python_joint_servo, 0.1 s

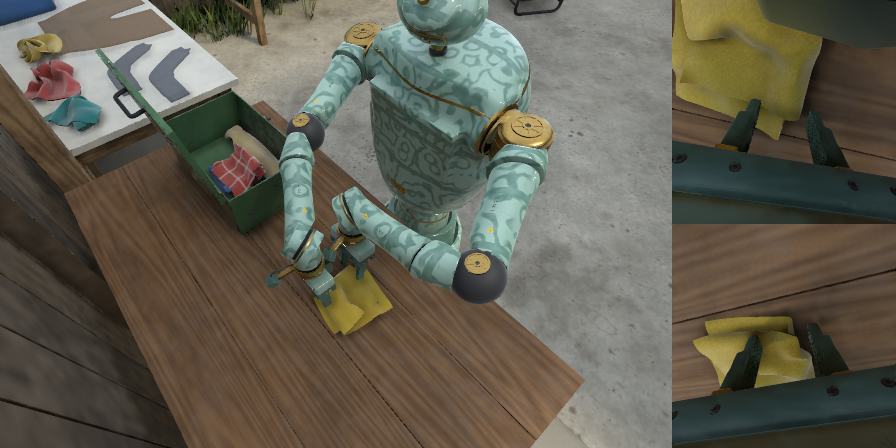R joints 90 -17 -91 41 -123 97 29, 533 127 33, -7 9 -99, -1 -100 -9, 51. L joints 95 31 -102 117 106 -102 120, 425 120 32, 7 10 -99, 0 -100 -10, 51. Torso joints 256. Base. Camera 733 479 863, -35 -48 -81, -79 61 -2
right.servo_j([1.570, -0.298, -1.584, 0.718, -2.141, 1.698, 0.507])
right.gripper.move(0.051)
left.servo_j([1.662, 0.544, -1.777, 2.042, 1.853, -1.784, 2.092])
left.gripper.move(0.051)
torso.move(0.256)
base.move(0.000, 0.000, 0.000)

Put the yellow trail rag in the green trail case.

right.servo_j([1.547, -0.305, -1.590, 0.703, -2.146, 1.673, 0.509])
left.servo_j([1.636, 0.545, -1.783, 2.034, 1.816, -1.769, 2.084])
